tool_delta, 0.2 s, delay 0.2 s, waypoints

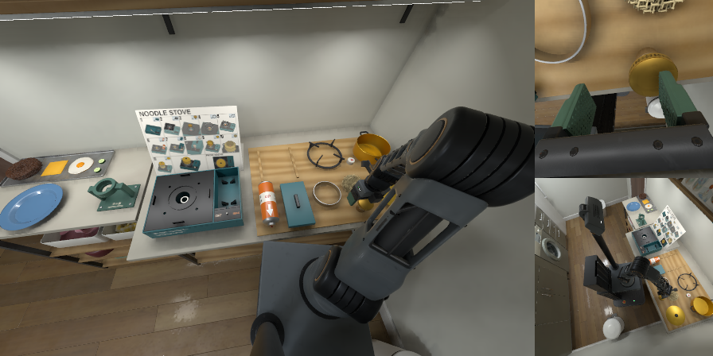R 364 616 326, -1 100 0, 99 1 15, 74. Base. Camera 715, 0 82 57, 100 0 0

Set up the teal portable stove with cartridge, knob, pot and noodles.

R494531501499500502500
